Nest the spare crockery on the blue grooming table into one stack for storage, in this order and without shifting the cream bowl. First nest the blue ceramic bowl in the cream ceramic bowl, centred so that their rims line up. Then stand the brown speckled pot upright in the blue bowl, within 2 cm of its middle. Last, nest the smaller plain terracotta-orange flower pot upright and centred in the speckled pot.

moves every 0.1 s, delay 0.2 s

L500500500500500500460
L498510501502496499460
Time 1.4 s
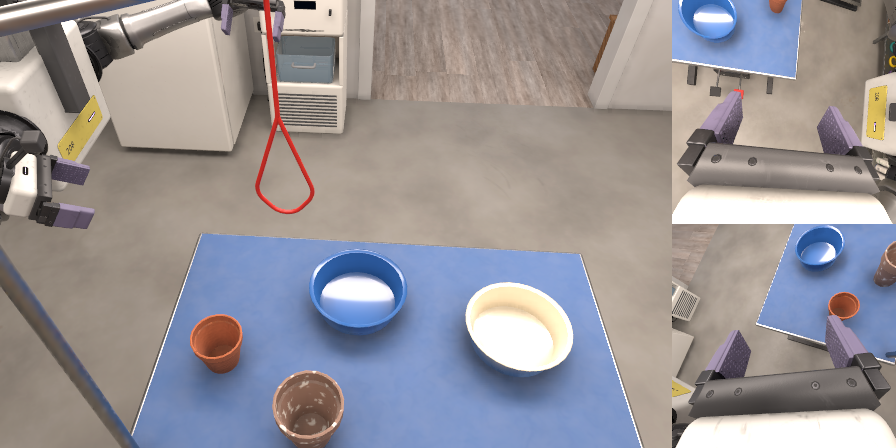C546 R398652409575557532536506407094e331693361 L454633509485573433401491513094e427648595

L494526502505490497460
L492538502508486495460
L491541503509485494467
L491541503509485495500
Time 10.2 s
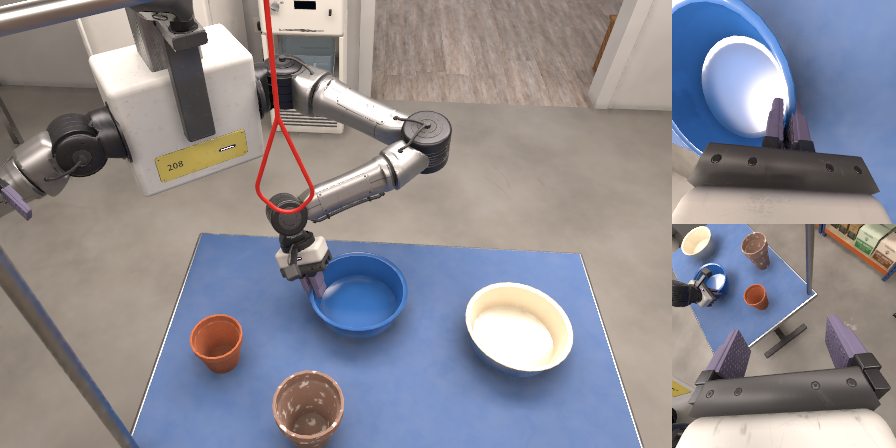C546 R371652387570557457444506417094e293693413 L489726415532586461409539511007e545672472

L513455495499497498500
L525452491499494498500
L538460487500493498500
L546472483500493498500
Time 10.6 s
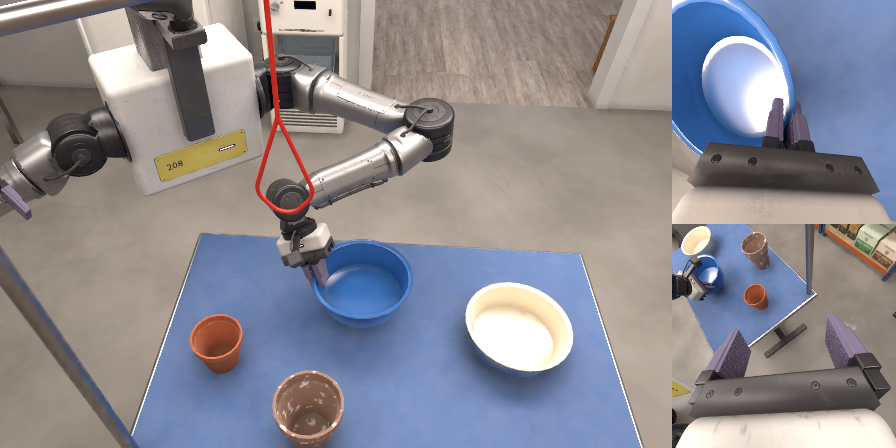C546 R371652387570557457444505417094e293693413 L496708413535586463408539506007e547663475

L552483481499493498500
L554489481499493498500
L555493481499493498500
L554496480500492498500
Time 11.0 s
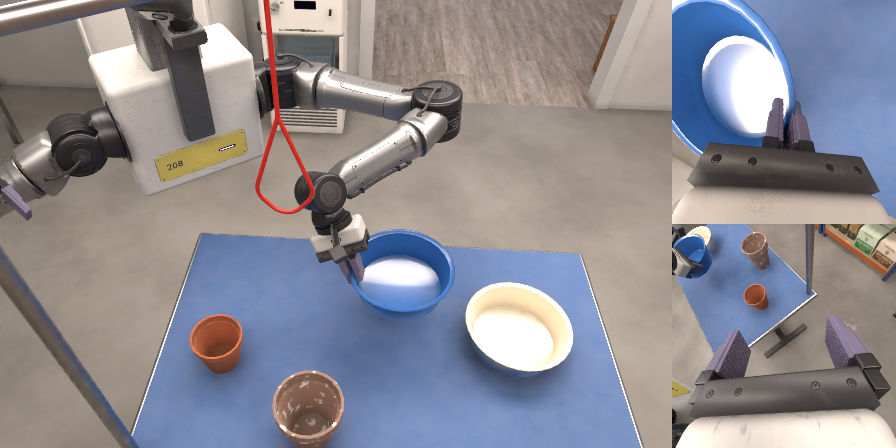C546 R371652387570557457444506417094e293693413 L514702406538586466408540498007e551659483

L554497480500492498500e502497505
L555497480500493497500
L555496481499493497500
L554497481499493498500
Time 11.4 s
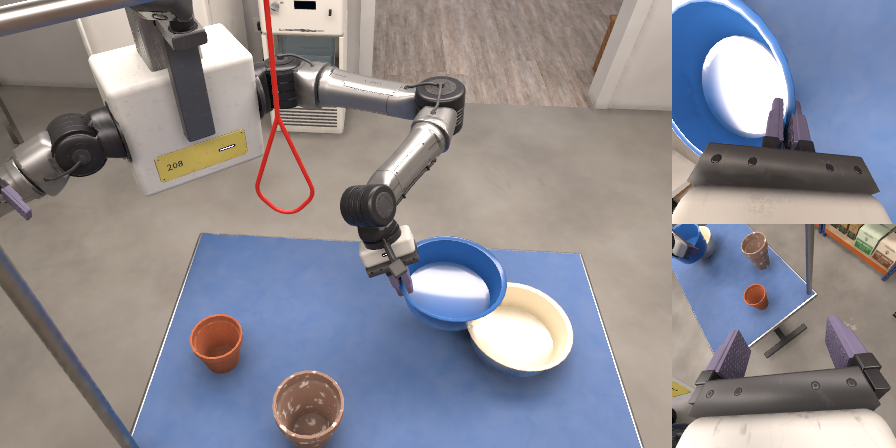C546 R371652387570557457444506417094e293693413 L537702398541586470409540489007e552659486

L553499481500492498500
L551501481500493497500
L541505484500495497500
L529508489
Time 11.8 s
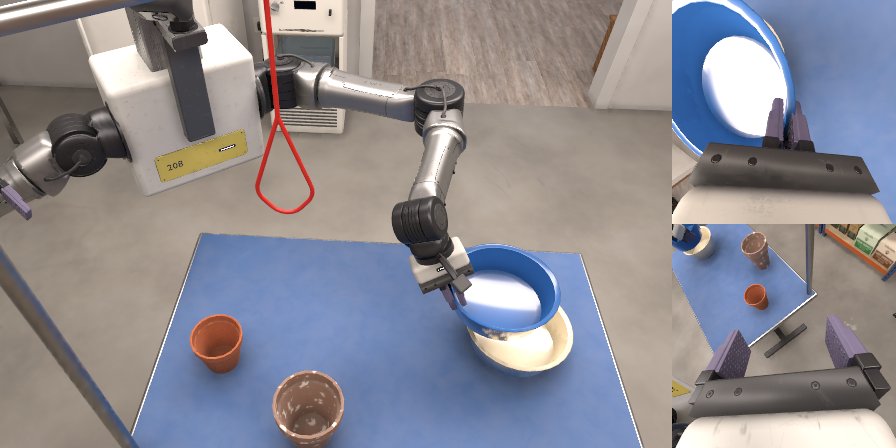C546 R371652387570557457444506417094e293693413 L559702391544586474411540480007e551661483

L514506494
L505502497
hold
hold
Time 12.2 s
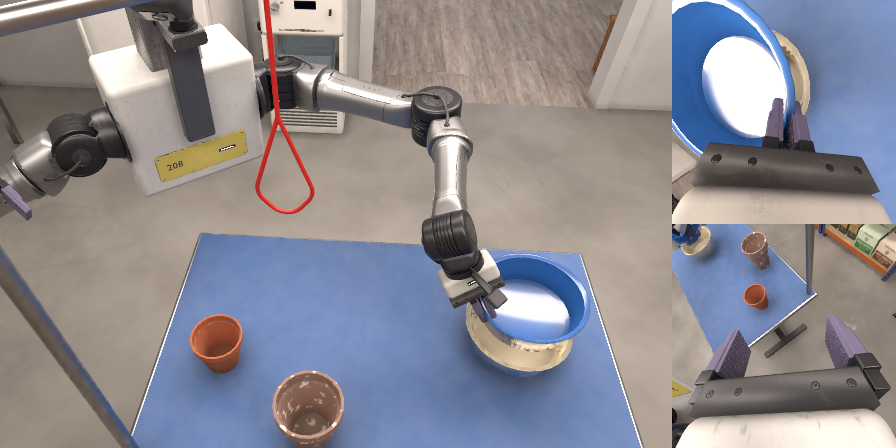C546 R371652387570557457444506417094e293693413 L567704388545585475411541478007e550663481

L499511499500500501500
L498522499500500503500
L499526499
L500519499
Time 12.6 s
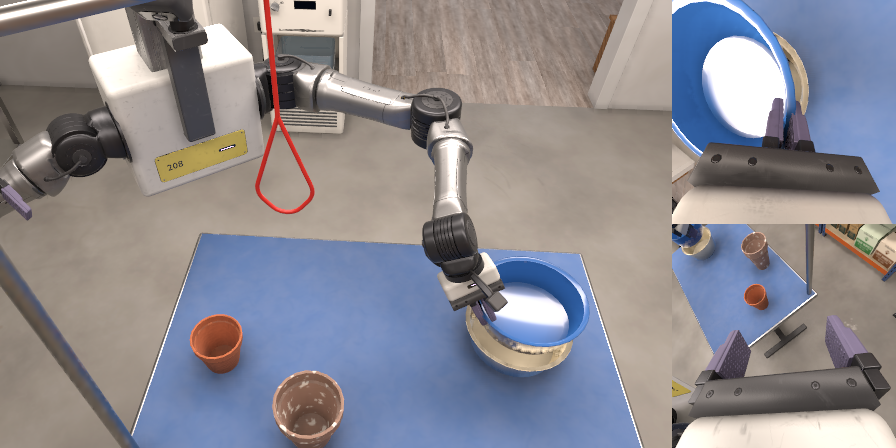C546 R371652387570557457444506417094e293693413 L566709387543587475410538478007e550666481

L501514499
L501510500
L500505500
hold
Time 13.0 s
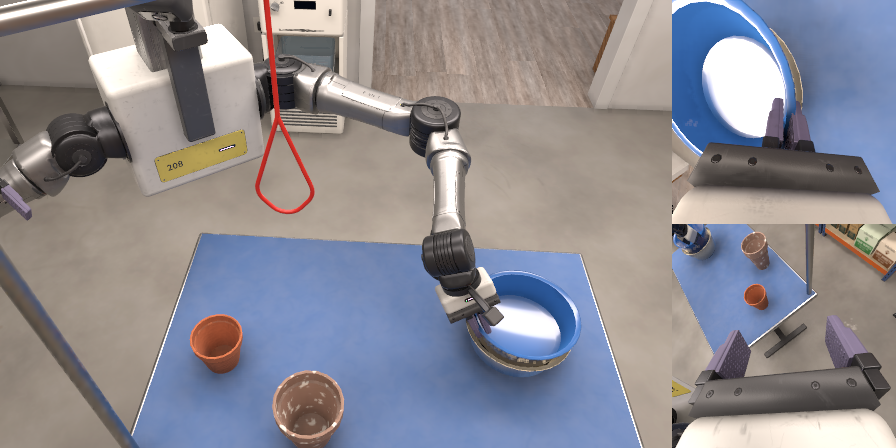C546 R371652387570557457444506417094e293693413 L566716387542587474410537478007e550669480

hold
L501500500500500500512
L501499500
hold
L500498500
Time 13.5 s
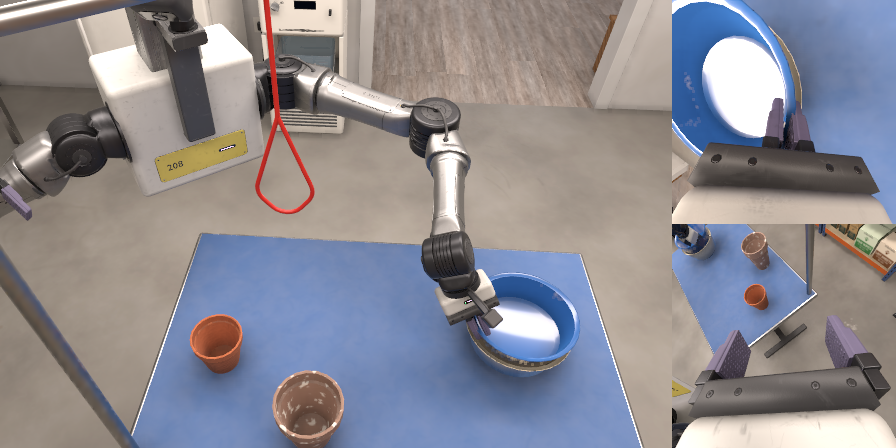C546 R371652387570557457444506417094e293693413 L566717387541588474409536478007e550669480

hold
hold
hold
L499501500
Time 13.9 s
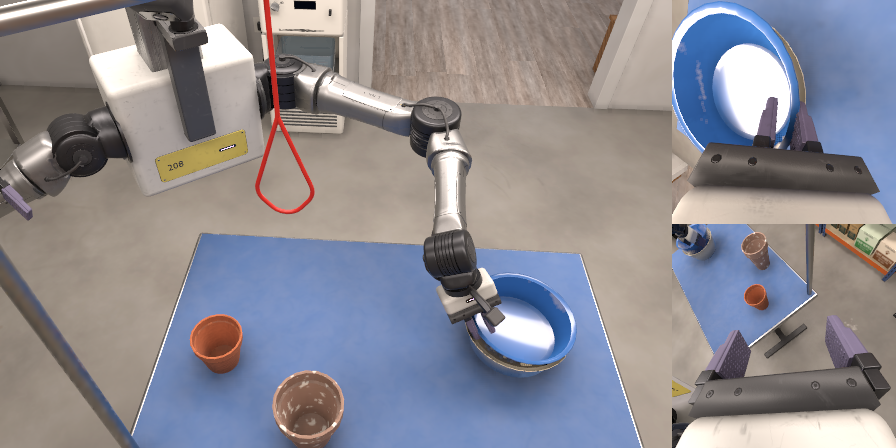C546 R371652387570557457444506417094e293693413 L567716387542587474410537478019e550669480

hold
hold
L495491499
L491480498
L489474497
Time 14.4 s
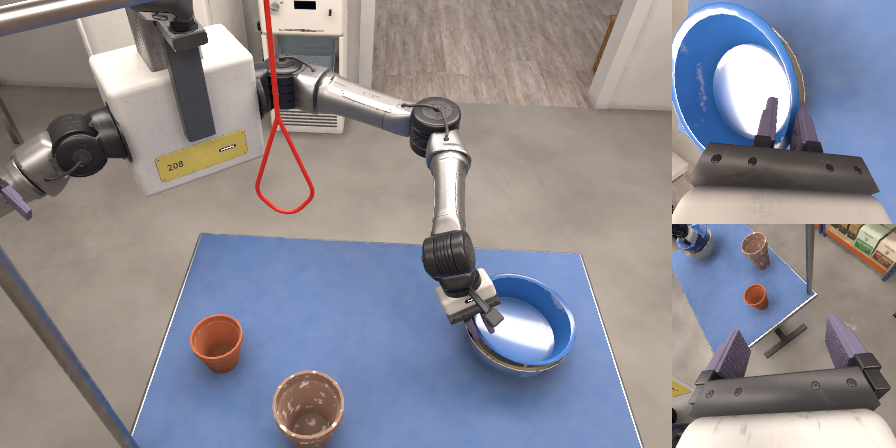C546 R371652387570557457444506417094e293693413 L565714387542587474410537478019e550669480

L491475498
L495484499
hold
hold
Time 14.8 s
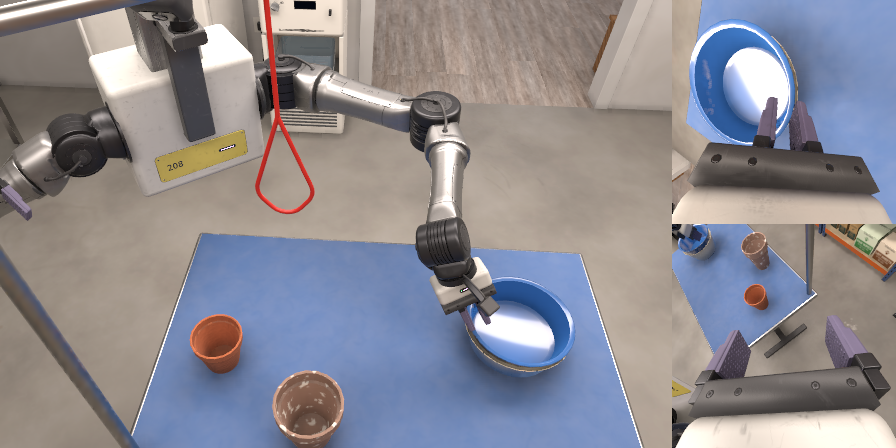C546 R371652387570557457444506417094e293693413 L562706386542587474410537478019e549664480

hold
L489487496500500500511e497491497
L477475491499501501500e494485492
L463473484497503502500e491486487
L455483479495504504500e489494483
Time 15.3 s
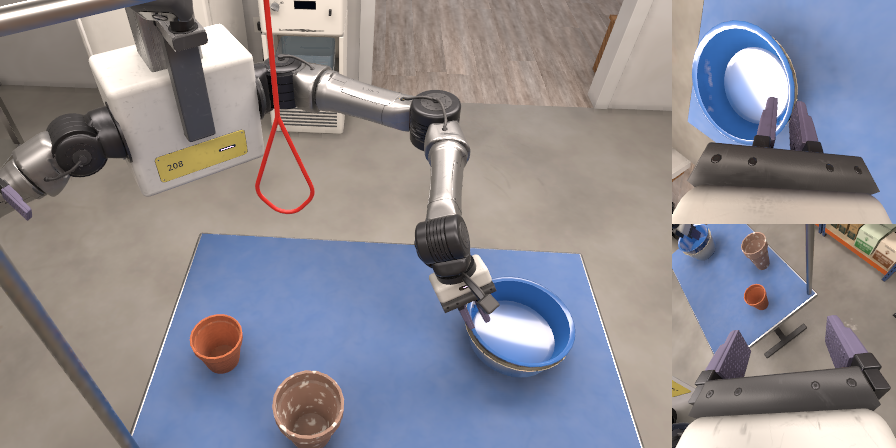C546 R371652387570557457444506417094e293693413 L559703385542587474410537478019e548661478

L449491476494505505500e487496481
L449496475494505505500e486498481
L448499475494505505500e485502480
L448501475494505505500
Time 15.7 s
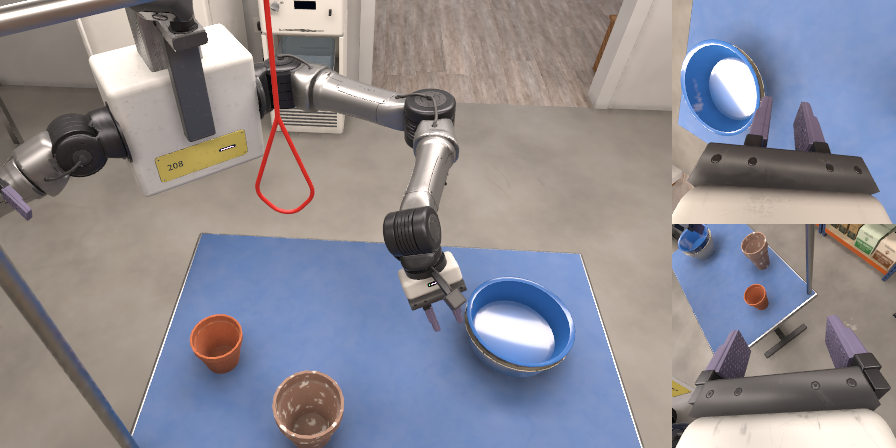C546 R371652387570557457444506417094e293693413 L541696377535587466407530481030e543659471

L447502474493505505500
L448503474493505505500
L448503475494505504500
L449502475494505504500
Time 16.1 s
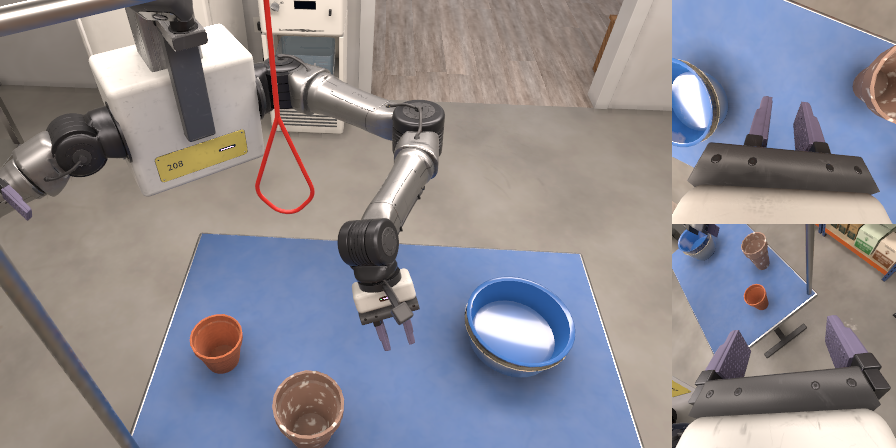C546 R371652387570557457444505417094e293693413 L519696366527586456404522485030e536661461

L448502474494505505500
L448502475493505505500
L448502475493505505500
L449502476494505505500
